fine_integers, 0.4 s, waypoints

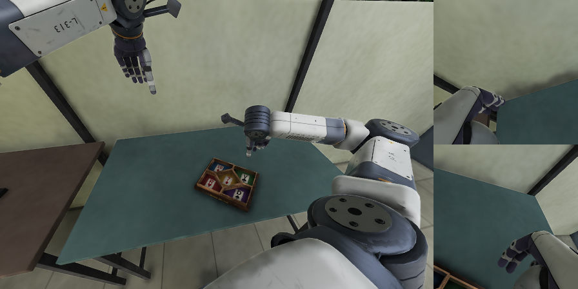R 405 -392 149, -1 4 -100, 48 -88 -4, 30, tips 15 24 124, 24 69 126, 6 69 125, -10 40 66, -21 39 59. L 615 -111 410, 0 0 -100, -100 0 0, 96, tips 15 12 123, 21 -106 124, 4 -106 125, -13 -107 122, -28 -104 102. Base. Camera 121 -45 563, 63 -40 -66, -54 -84 0
40491,-39223,14947,-30008,-7707,23,3014,1501,2415,12434,2354,6931,12554,595,6927,12498,-1022,4048,6633,-2136,3932,5941,61465,-11098,41039,22214,-22213,2,9600,1503,1197,12309,2112,-10565,12424,396,-10619,12530,-1257,-10691,12154,-2817,-10438,10221,0,0,0

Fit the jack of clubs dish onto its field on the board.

40532,-39139,15813,-29985,-7695,56,3048,1508,2384,12431,2356,6984,12524,597,6920,12501,-1026,4061,6594,-2101,3886,5970,61468,-11105,41043,22214,-22213,2,9600,1503,1197,12309,2112,-10565,12424,396,-10619,12530,-1257,-10691,12154,-2817,-10438,10222,-1,-4,0
